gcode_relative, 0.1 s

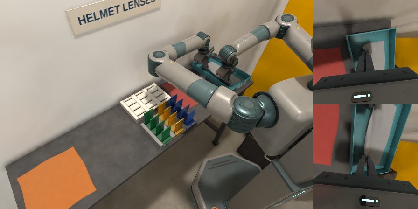R 494 -8 35, 17 -37 -91, 37 -83 41, 8. L 650 63 33, 16 -37 -92, 37 -84 40, 2. Base. Camera -247 659 829, 63 -18 -76, -26 -97 1

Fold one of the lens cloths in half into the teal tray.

T1 G91 G1 X-0.4 Y1.2 Z-1.7 A0.0 B0.0 C0.0 S4.1
T2 G91 G1 X-1.0 Y1.9 Z-1.6 A-0.3 B0.2 C0.0 S1.4
